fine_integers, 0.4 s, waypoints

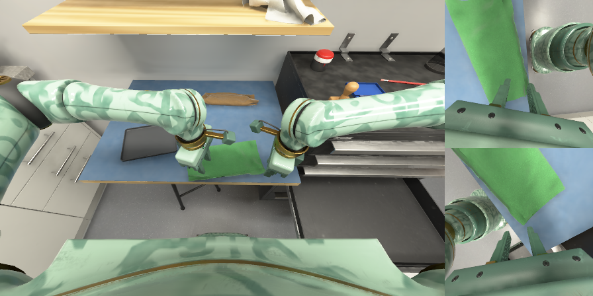R 347 -143 891, 3 6 -100, 93 -37 1, 35. L 355 54 895, -4 -10 -99, -94 34 0, 35. Base. Head 0 58. Camera 159 0 1301, 53 0 -85, 0 -100 0
34655,-14251,89052,-25684,-17473,-940,3482,35521,5411,89521,17492,-24952,962,3499,0,0,0,-10,10126

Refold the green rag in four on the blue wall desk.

35234,-14300,89186,-27647,-14179,-925,3482,38015,2544,89650,14279,-26589,971,3499,7,-16,2,-10,10118
